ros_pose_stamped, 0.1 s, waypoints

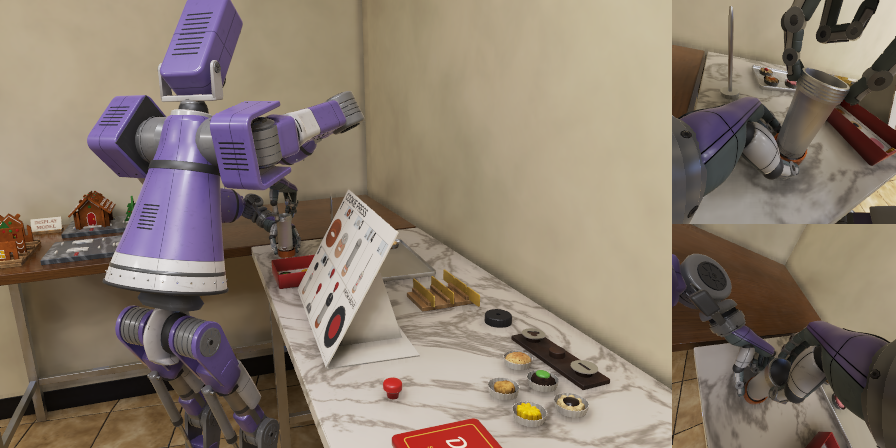R 427 8 132, 0 0 -100, 99 -10 0, 45, tips 15 16 124, 24 75 125, 6 76 125, -10 41 59. L 433 12 15, -63 -43 -65, -56 83 0, 32, tips 15 -16 125, 16 -81 126, 6 -44 66, -10 -42 58. Base. Camera -997 -922 559, 85 45 -26, 45 -89 -4
right_pose: {position: {x: 0.4271, y: 0.0078, z: 0.1319}, orientation: {x: -0.742, y: -0.670, z: 0.001, w: 0.000}}
right_gripper: {position: 0.0446}
right_thumb: {thumb_x: 0.0155, thumb_y: 0.0158, thumb_z: 0.1245}
right_index: {index_x: 0.0238, index_y: 0.0752, index_z: 0.1252}
right_middle: {middle_x: 0.0061, middle_y: 0.0755, middle_z: 0.1252}
right_ring: {ring_x: -0.0099, ring_y: 0.0415, ring_z: 0.0591}
left_pose: {position: {x: 0.4325, y: 0.0118, z: 0.0148}, orientation: {x: 0.266, y: -0.868, z: 0.122, w: 0.402}}
left_gripper: {position: 0.0316}
left_thumb: {thumb_x: 0.0152, thumb_y: -0.0157, thumb_z: 0.1247}
left_index: {index_x: 0.0157, index_y: -0.0806, index_z: 0.1255}
left_middle: {middle_x: 0.0061, middle_y: -0.0438, middle_z: 0.0658}
left_ring: {ring_x: -0.0101, ring_y: -0.0416, ring_z: 0.0579}
base: {forward: 0.0000, left: 0.0000, turn_left: 0.000}

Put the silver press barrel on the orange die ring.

right_pose: {position: {x: 0.4267, y: 0.0061, z: 0.1241}, orientation: {x: -0.745, y: -0.667, z: -0.001, w: 0.002}}
right_gripper: {position: 0.0297}
right_thumb: {thumb_x: 0.0166, thumb_y: 0.0326, thumb_z: 0.1215}
right_index: {index_x: 0.0229, index_y: 0.0673, index_z: 0.1243}
right_middle: {middle_x: 0.0061, middle_y: 0.0676, middle_z: 0.1232}
right_ring: {ring_x: -0.0099, ring_y: 0.0416, ring_z: 0.0589}
left_pose: {position: {x: 0.4327, y: 0.0124, z: 0.0149}, orientation: {x: 0.265, y: -0.869, z: 0.124, w: 0.399}}
left_gripper: {position: 0.0172}
left_thumb: {thumb_x: 0.0153, thumb_y: -0.0259, thumb_z: 0.1235}
left_index: {index_x: 0.0159, index_y: -0.0672, index_z: 0.1245}
left_middle: {middle_x: 0.0061, middle_y: -0.0438, middle_z: 0.0637}
left_ring: {ring_x: -0.0101, ring_y: -0.0419, ring_z: 0.0564}
base: {forward: -0.0002, left: -0.0001, turn_left: 0.000}
